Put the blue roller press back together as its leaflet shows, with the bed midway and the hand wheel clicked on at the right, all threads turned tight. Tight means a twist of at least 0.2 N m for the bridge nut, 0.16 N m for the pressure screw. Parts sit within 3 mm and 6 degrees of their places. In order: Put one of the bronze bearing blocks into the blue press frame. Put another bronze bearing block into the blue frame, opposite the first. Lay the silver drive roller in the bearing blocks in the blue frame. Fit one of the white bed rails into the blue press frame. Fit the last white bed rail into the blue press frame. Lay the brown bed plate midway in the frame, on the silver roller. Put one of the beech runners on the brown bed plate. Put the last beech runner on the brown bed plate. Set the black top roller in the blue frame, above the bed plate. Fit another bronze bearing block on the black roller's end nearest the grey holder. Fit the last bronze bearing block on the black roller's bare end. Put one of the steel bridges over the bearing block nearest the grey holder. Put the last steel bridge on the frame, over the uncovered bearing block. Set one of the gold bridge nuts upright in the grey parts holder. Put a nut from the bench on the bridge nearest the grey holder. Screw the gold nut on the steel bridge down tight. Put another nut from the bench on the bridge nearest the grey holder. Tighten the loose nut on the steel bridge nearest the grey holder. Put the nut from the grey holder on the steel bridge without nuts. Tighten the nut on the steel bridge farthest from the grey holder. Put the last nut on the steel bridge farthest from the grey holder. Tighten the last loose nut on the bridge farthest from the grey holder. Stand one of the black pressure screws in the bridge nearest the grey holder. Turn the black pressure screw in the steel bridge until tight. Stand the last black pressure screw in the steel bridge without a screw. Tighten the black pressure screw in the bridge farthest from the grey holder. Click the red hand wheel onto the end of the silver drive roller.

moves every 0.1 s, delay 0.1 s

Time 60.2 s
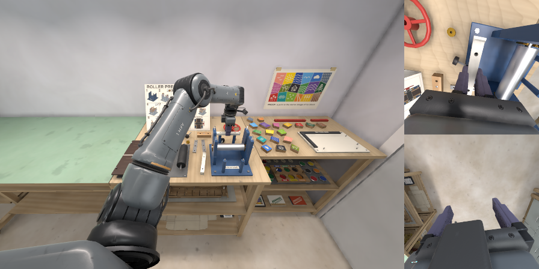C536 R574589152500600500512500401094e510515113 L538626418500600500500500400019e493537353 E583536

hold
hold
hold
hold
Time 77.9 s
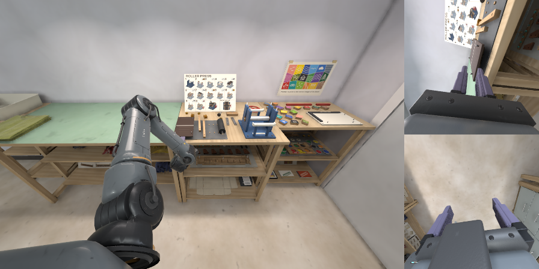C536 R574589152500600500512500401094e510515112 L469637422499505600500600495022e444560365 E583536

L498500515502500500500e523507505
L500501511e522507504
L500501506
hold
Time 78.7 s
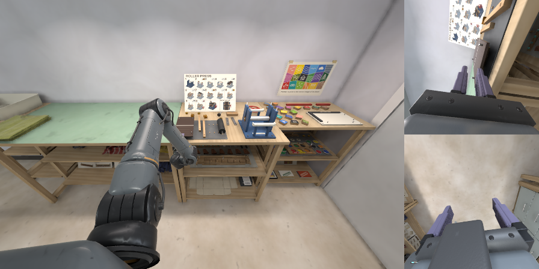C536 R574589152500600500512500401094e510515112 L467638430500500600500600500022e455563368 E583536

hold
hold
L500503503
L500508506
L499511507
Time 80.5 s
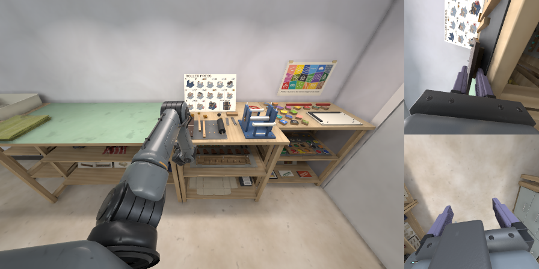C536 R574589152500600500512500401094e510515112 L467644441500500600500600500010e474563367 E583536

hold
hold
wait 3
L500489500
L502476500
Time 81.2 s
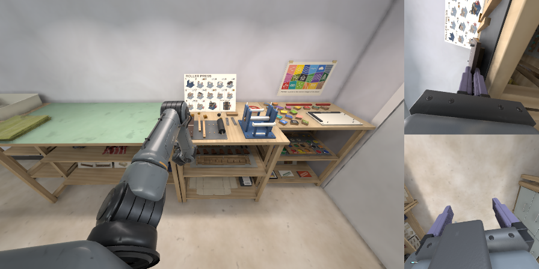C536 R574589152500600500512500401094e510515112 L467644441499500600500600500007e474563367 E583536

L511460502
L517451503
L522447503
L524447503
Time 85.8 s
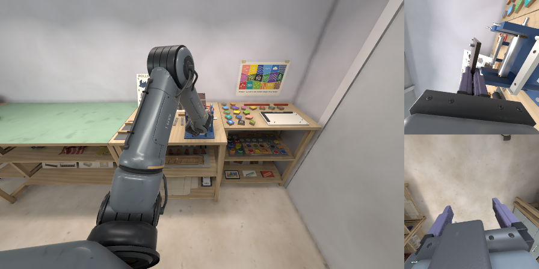C536 R574589152500600500512500401094e510515113 L489592442499500600500600500007e481518343 E583536

B514498500
hold
hold
hold
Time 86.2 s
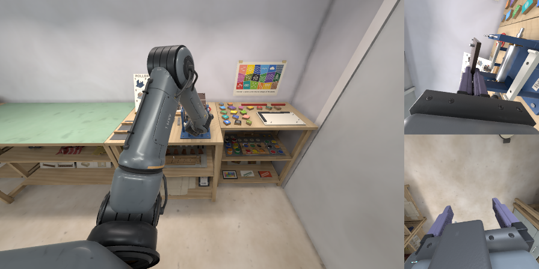C536 R574589152500600500512500401094e510515113 L489592442499500600500600500007e481518343 E583536

hold
hold
L500498501
hold
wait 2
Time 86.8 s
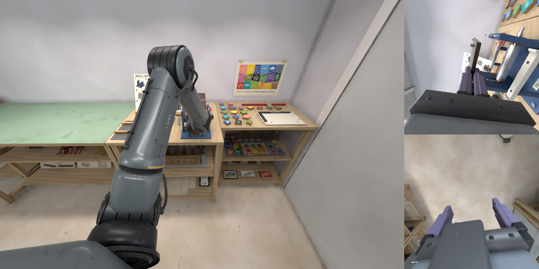C536 R574589152500600500512500401094e510515113 L490592442499500600500600500007e481518343 E583536

L499509500e490507511
L499521500e481516521
L498532501e482526527
L499537501e487534529
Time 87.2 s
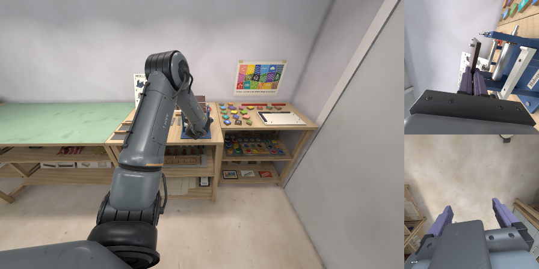C536 R574589152500600500512500401094e510515113 L489599441500500600500600500007e477522347 E583536

L499537500e490534526
L500533500e490530521
L500525501e491525516
L500517501e493518511
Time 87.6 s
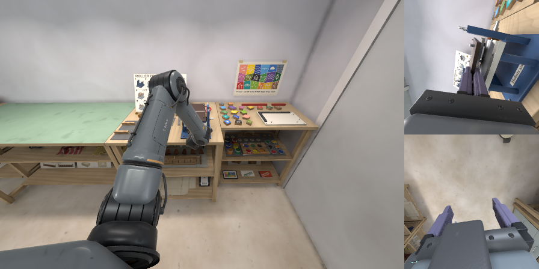C536 R574589152500600500512500401094e510515113 L489615441500500600500600500007e473536358 E583536

L500508501e495509506
Le496504503
hold
hold
hold
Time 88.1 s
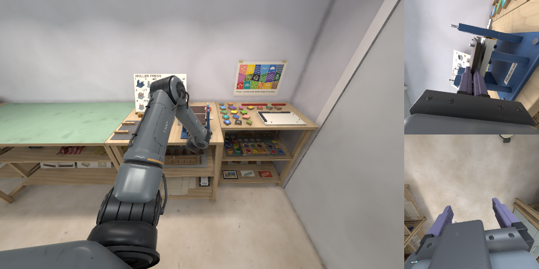C536 R574589152500600500512500401094e510515113 L489619441500501600500600499007e472541360 E583536

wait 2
L500501502
L500504503501499500500
L500505503
L500503502
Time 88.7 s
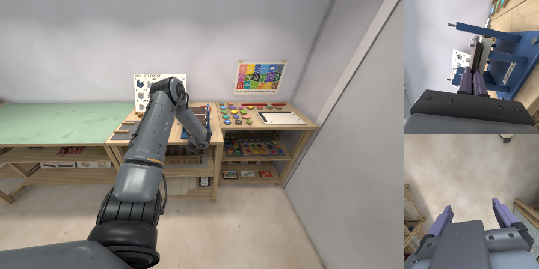C536 R574589152500600500512500401094e510515113 L489620442499501600500600499007e472542361 E583536

L499503501
L500502501
L500501501
hold
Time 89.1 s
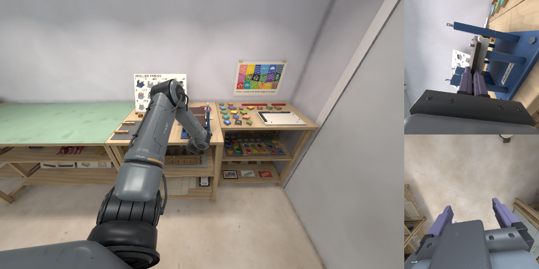C536 R574589152500600500512500401094e510515113 L489622442499500600500600500007e471544362 E583536

hold
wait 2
L499500499
hold
hold
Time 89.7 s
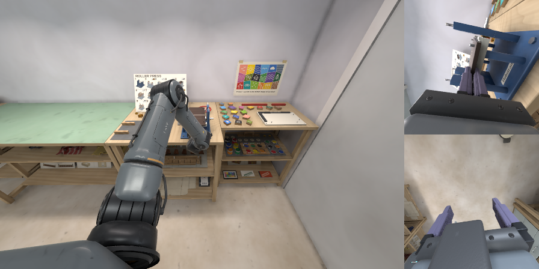C536 R574589152500600500512500401094e510515113 L489622442499500600500600500007e471544362 E583536

L500499501
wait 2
L500500500
L500502500499500500510
hold
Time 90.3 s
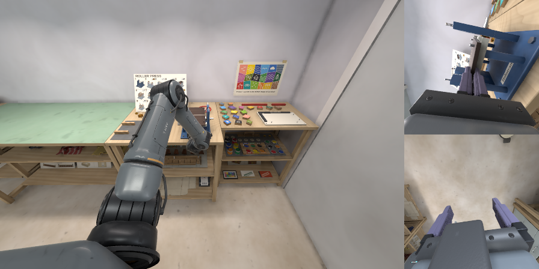C536 R574589152500600500512500401094e510515113 L489622442499500600500600500007e471545362 E583536

hold
hold
hold
L500500500
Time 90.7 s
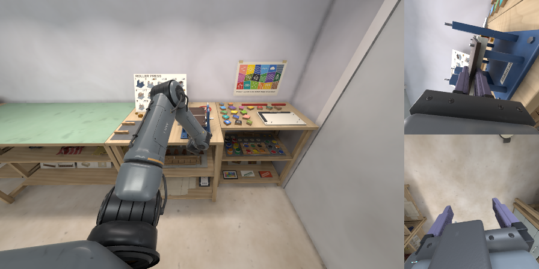C536 R574589152500600500512500401094e510515113 L489622442499501600500600499017e471544362 E583536

hold
hold
L499500488
L499500478
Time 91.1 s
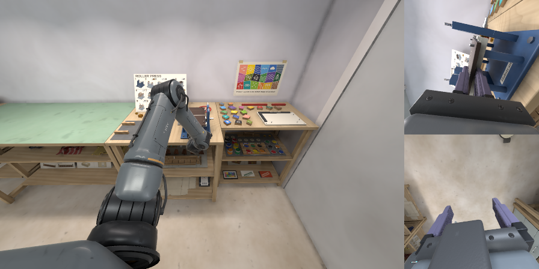C536 R574589152500600500512500401094e510515113 L489622441499501600500600499017e472544362 E583536

L500500481
L501500490
L500499494
L498499494e481513504
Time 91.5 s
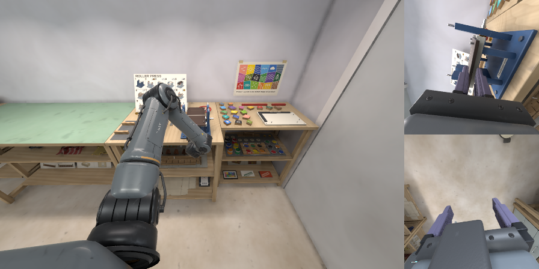C536 R574589152500600500512500401094e510515112 L489622434499501600500600499017e463548364 E583536

L498500494e475513503
L500500494e477516503
L499499494e478517502
L499499494e474515500
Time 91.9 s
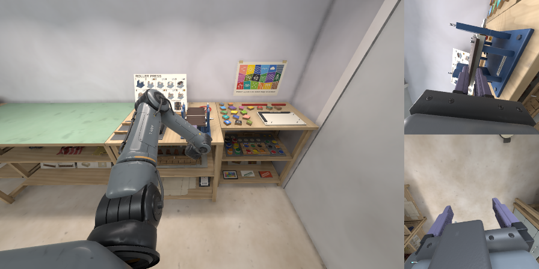C536 R574589152500600500512500401094e510516112 L488622431499501600500600499017e454554366 E583536

L499501494e473515499
L492503493498498498500e474508496
L480504494496496495500e475494493
L471504497494493493500e478487490
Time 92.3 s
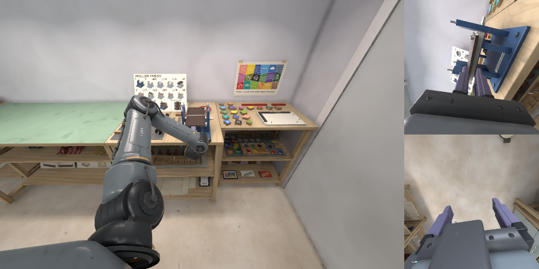C536 R574589152500600500512500401094e510516113 L485623428497503600502600497017e443560365 E583536

L469505500491491491500
L470505501490490489500
L472505502490489489500
L472505502489489489500
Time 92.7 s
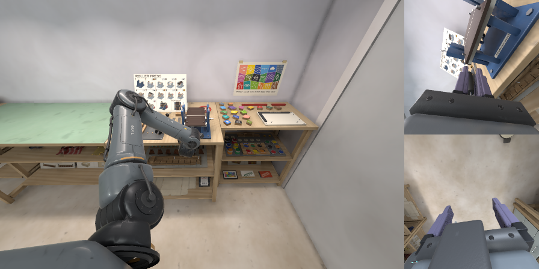C536 R574589152500600500512500401094e510515112 L472625428485517597518597485017e435553361 E583536

L473505501489489489500
L473504501489489489500e481490487
L473505501489489489500e479493487
L473505501489489489500
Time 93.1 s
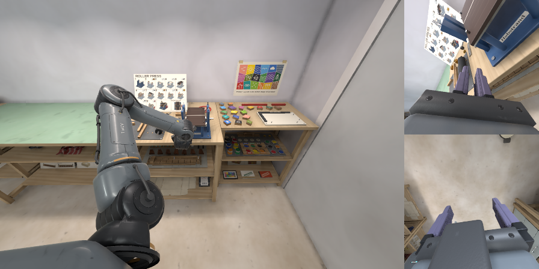C536 R574589152500600500512500401094e510515112 L460627429473537589537589474017e428547356 E583536

L474506500489489489500
L474506500490489489500
L474505501490489489500
L474505500489489489500
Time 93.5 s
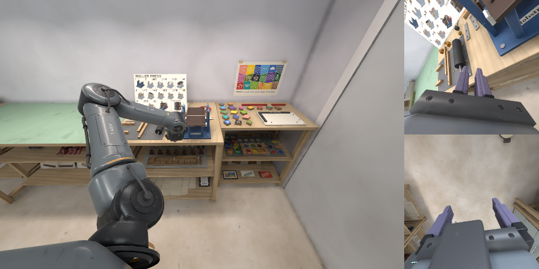C536 R574589152500600500512500401094e510516112 L448630429467555577556577469017e420544350 E583536

L474505500489489489500e484502489
L475505500489489489500
L475505499489489489516
L475505499490489489500
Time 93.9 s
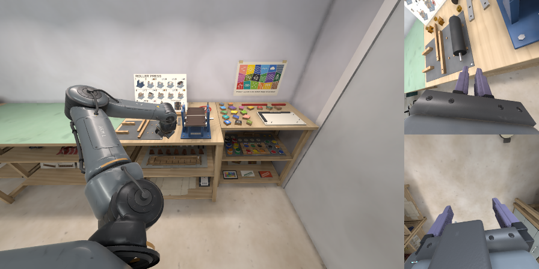C536 R574589152500600500512500401094e510515112 L437632429466572560573560469017e413544346 E583536

L475505500490489489500
L476505500489489489500
L477505500489489489500
L476505500490489489500e495511501
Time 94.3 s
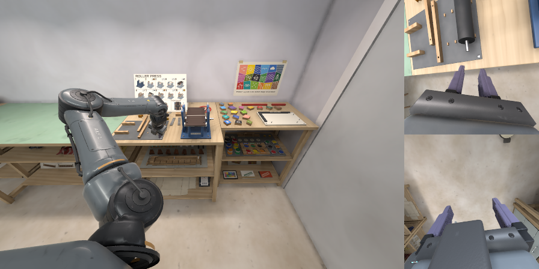C536 R574589152500600500512500401094e510515112 L426635429471586541587542474033e410546343 E583536

L476505499490489489500
L477505499490489489500
L477505500490489489500
L477505500489489489500
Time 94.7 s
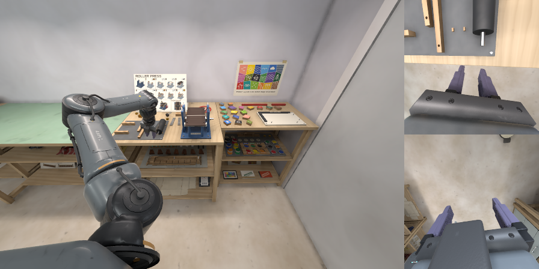C536 R574589152500600500512500401094e510515112 L414637429483596521597520486033e409551345 E583536

L477505499489489489500
L475505500490489490500e522507519
L471505501491490491500
L472503502494493493500
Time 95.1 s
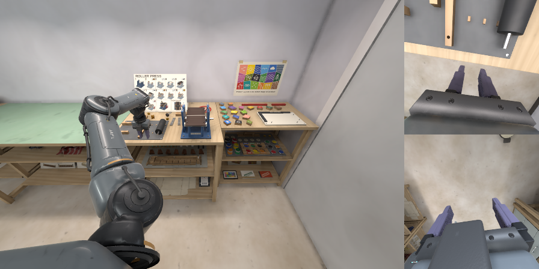C536 R574589152500600500512500401094e510515112 L404639429495600505600505499033e415554351 E583536

L478502502497496496500
L486501501
hold
hold
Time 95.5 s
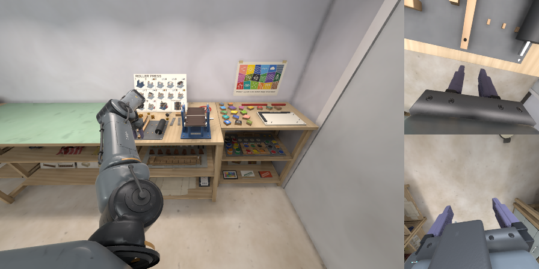C536 R574589152500600500512500401094e510515113 L396640429500600500600500504033e423560358 E583536

L499500501500500500500
B499504500
L500500500 B499513500
B498524500
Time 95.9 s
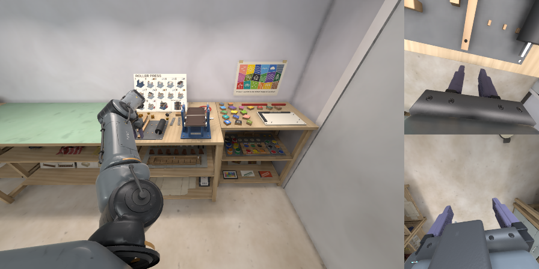C537 R574589152500600500512500401094e510515112 L396641429500600500600500504033e424561358 E583536

B497535500
B495544500
B495552500
B494558500
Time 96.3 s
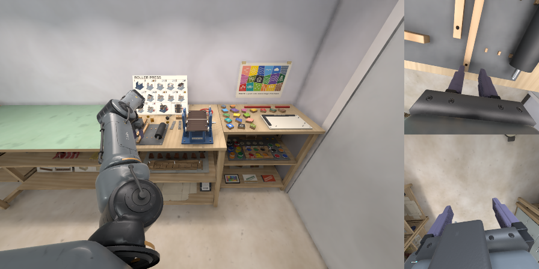C536 R574589152500600500512500401094e510515110 L396640429500600500600500504033e424561355 E583536

B494562500
B494564500
B494564501
B494562501
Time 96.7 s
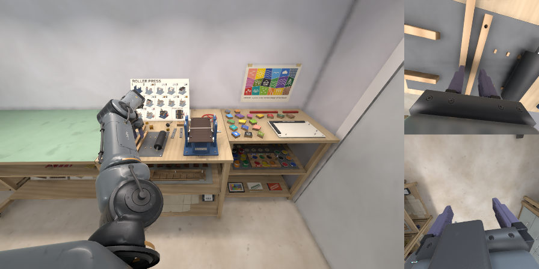C536 R574589152500600500512500401094e510515109 L396640430500600500600500504033e424561354 E583536

B494558500
B495552500
B496544500
B497535500
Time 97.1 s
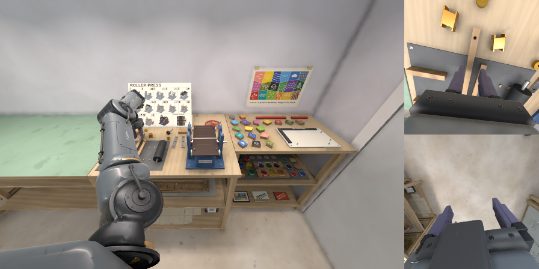C536 R574589152500600500512500401094e510515112 L396640430500600500600500504033e424561358 E583536

B498524500
B498513500
hold
hold
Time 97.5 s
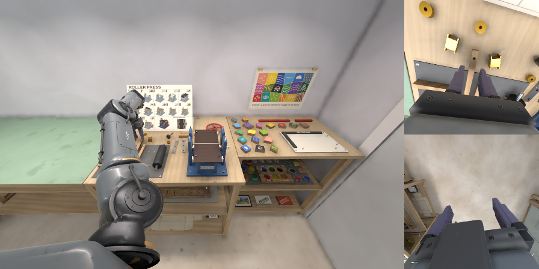C536 R574589152500600500512500401094e510515112 L396640430500600500600500504033e424561358 E583536

hold
hold
hold
hold
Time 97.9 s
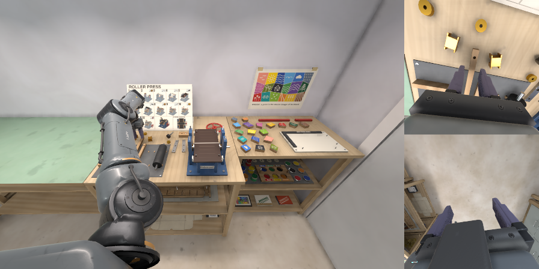C536 R574589152500600500512500401094e510515112 L396640430500600500600500504033e424561358 E583536

L501500502
L502501505
L502505504
L501509501
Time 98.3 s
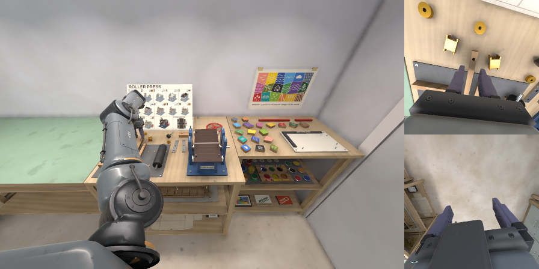C536 R574589152500600500512500401094e510515112 L397641431500600500600500504033e425562359 E583536

L499506499
hold
hold
hold
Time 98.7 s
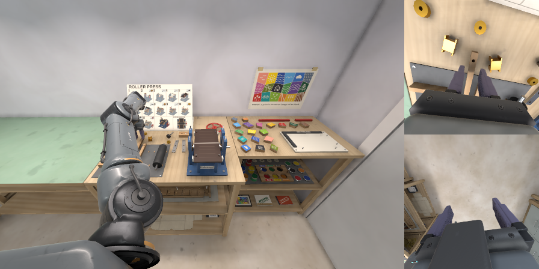C536 R574589152500600500512500401094e510515113 L397643431500600500600500504033e425563359 E583536

hold
hold
L500500500
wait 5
L500508499
L500515499
L501517500
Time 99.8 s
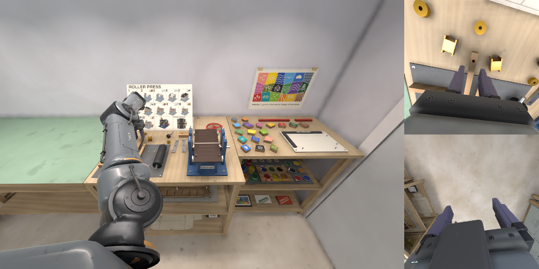C536 R574589152500600500512500401094e510515112 L396644431500600500600500504033e425563359 E583536

L501516500
L500509500
L500503500
hold
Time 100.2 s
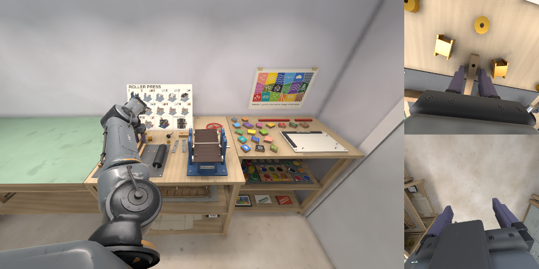C536 R574589152500600500512500401094e510515113 L397650430500600500600500504033e424566359 E583536

L500500500500500500466
hold
hold
hold
hold
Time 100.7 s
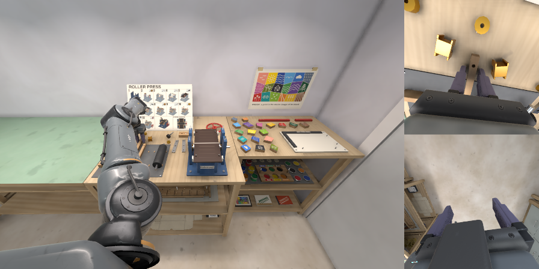C536 R574589152500600500512500401094e510515113 L397650430500600500600500504016e424566359 E583536

hold
hold
hold
L500490500
L500480500
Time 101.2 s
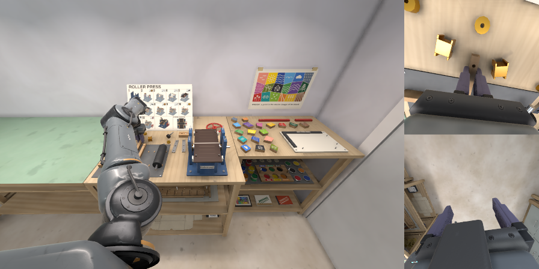C536 R574589152500600500512500401094e510515113 L397650430500600500600500504015e424566359 E583536

L500478500
L500483500
L501491500
L501497500
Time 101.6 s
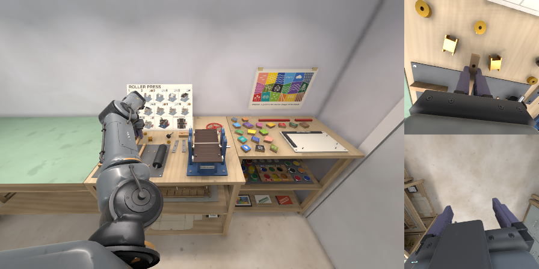C536 R574589152500600500512500401094e510515113 L396641430500600500600500504015e424562359 E583536

hold
hold
B499497500
B495488500
B490476500
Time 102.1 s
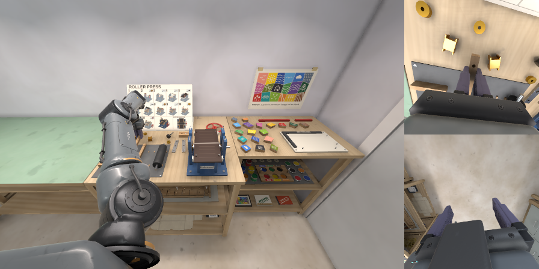C536 R574589152500600500512500401094e510515112 L397641431500600500600500504015e425561358 E583536

B485465500
B482455500
B479448500
B477445500
